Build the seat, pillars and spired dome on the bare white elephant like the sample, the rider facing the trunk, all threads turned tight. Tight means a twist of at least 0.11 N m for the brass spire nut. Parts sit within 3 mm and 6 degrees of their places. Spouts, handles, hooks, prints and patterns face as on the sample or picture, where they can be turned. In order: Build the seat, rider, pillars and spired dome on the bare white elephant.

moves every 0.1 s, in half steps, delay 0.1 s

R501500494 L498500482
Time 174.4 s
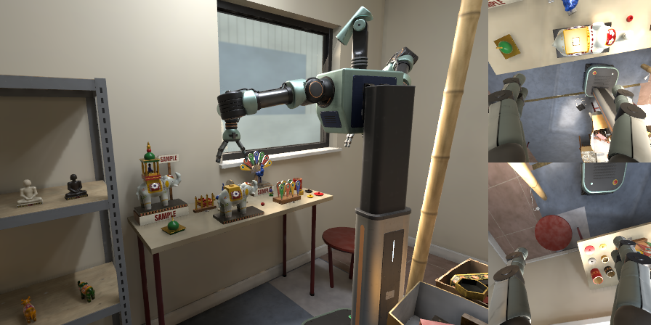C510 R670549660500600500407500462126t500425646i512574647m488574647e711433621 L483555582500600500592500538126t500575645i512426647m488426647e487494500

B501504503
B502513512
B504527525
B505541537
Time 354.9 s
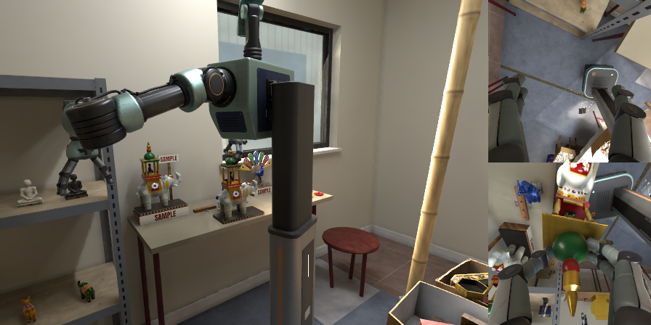C510 R480560600477594476573500432047t500468645i512533647m488532647e567535604 L371555460500600501557499582126t500575645i512426647m488426647e420505397

hold
hold
R502502499
hold
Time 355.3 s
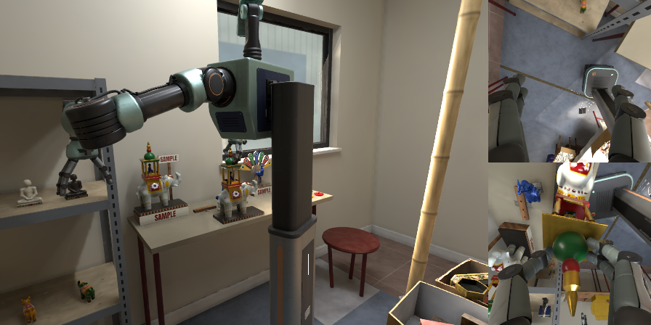C510 R480560600477594476573500432047t500468645i512533647m488532647e567535604 L371555460500600501557499582126t500575645i512426647m488426647e420505397

hold
hold
hold
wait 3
R504502501501500498500
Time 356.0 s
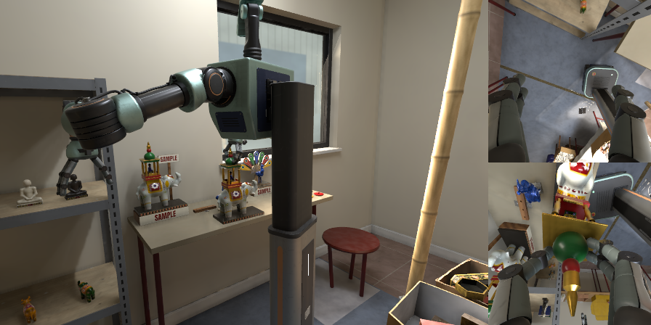C510 R480560600477594476573500432047t500468645i512533647m488532647e566535604 L371555460500600501557499582126t500575645i512426647m488426647e420505397

R504506501
hold
R502506499
R502508499
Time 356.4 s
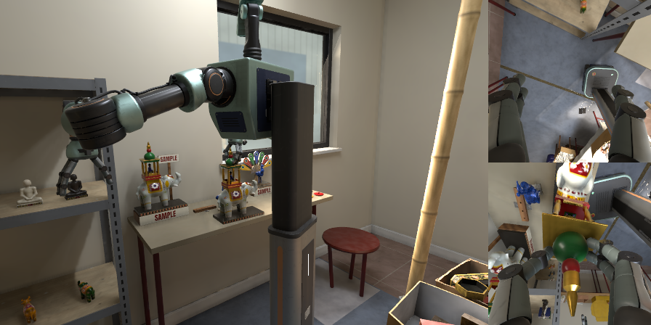C510 R480561601478594476573500432047t500468645i512533647m488532647e566536603 L371555460500600501557499582126t500575645i512426647m488426647e420505397

R502510499
R502512499
R502514499
R502510499
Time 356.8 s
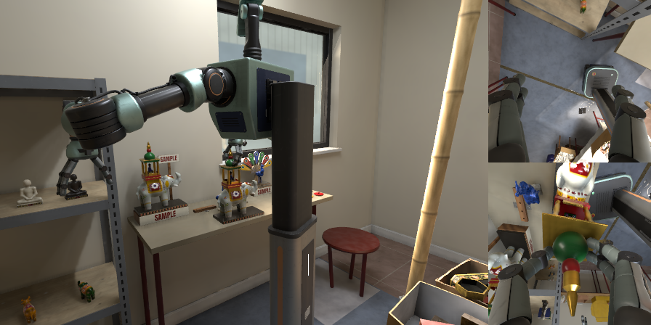C510 R480562600478594476573500432047t500468645i512533647m488532647e566537602 L371555460500600501557499582126t500575645i512426647m488426647e420505397

hold
hold
R502502501t500511498i500490498m500491498
Rt500504499i500497499m500497499
Rt500499500i500501500m500501500
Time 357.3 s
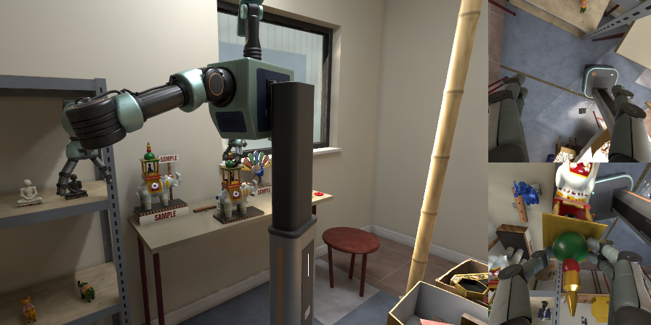C510 R480564600478594476573500432047t500468645i512533647m488532647e566538601 L371555460500600501557499582126t500575645i512426647m488426647e420505397

Rt500498500i500502500m500502500
Rt500497500i500503500m500503500
Rt500496500i500504500m500504500
Rt500491500i500509500m500509500
Rt500492500i500507500
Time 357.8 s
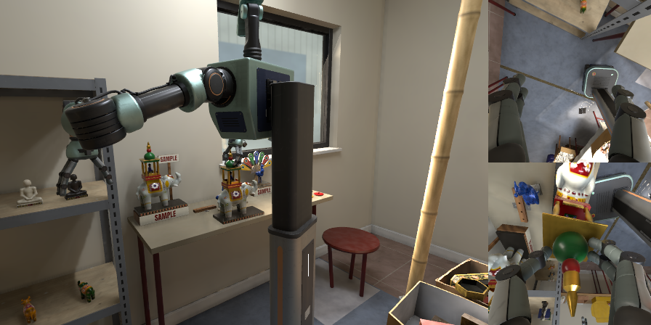C510 R480564601478594476573500432056t500463645i512537647m488536647e566538601 L371555460500600501557499582126t500575645i512426647m488426647e420505397

hold
Rm500502500
R504498499
R505480503502498501500
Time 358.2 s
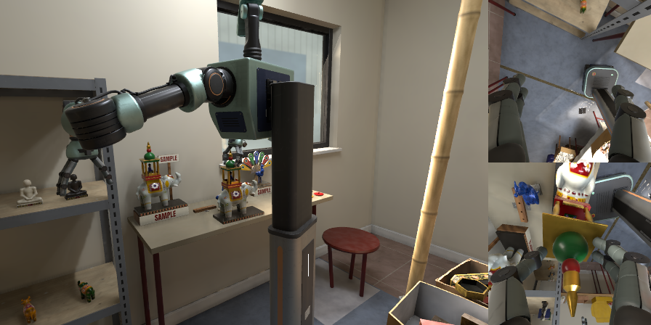C510 R480564600478594476573500432069t500457645i512543647m488543647e566538601 L371555460500600501557499582126t500575645i512426647m488426647e420505397

R507462512502498499500
R518456536506500493500
R527464561511500490500
R535478580514500487500
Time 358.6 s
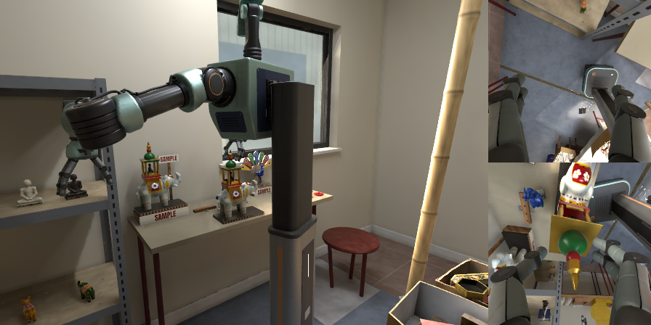C510 R482556605481596479573500432069t500456645i512543647m488543647e567532607 L371555460500600501557499582126t500575645i512426647m488426647e420505397

R538488584514500485500
R539490587516500486500
R537490580516500488500
R530494560511500490500
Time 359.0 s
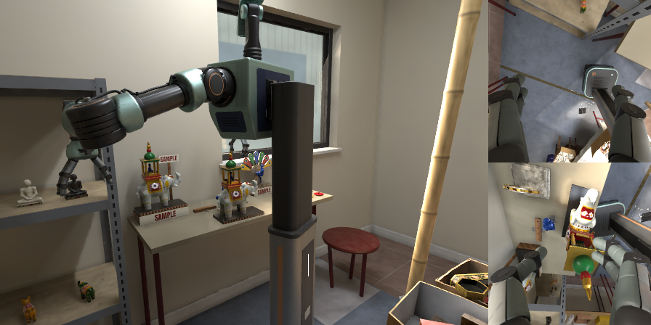C510 R489553623490599489574500432069t500456645i512543647m488543647e570519615 L371555460500600501557499582126t500575645i512426647m488426647e420505397

R521498539508500494500
R510500517505500497500
hold
hold
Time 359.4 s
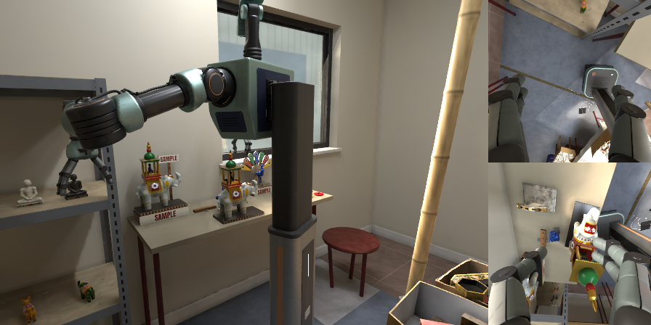C510 R493552630494600493574500432069t500456645i512543647m488543647e572514617 L371555460500600501557499582126t500575645i512426647m488426647e420505397

hold
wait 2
R503502497
hold
hold
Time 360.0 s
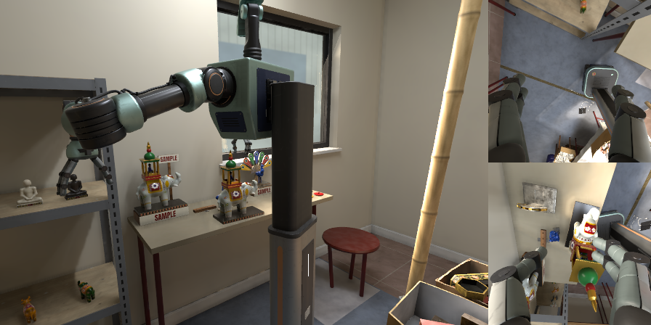C510 R492552630494600494574500432069t500456645i512543647m488543647e571514617 L371555460500600501557499582126t500575645i512426647m488426647e420505397

hold
hold
hold
hold
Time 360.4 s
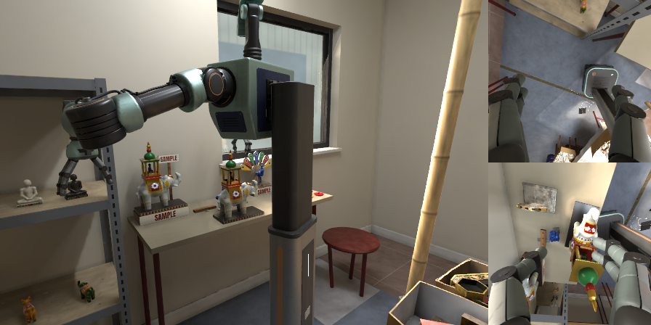C510 R492552630494600494574500432069t500456645i512543647m488543647e572514617 L371555460500600501557499582126t500575645i512426647m488426647e420505397

hold
hold
hold
hold
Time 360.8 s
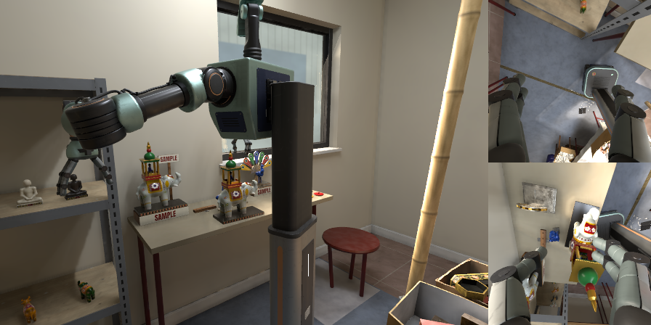C510 R492552630494600494574500432069t500456645i512543647m488543647e572514617 L371555460500600501557499582126t500575645i512426647m488426647e420505397

done
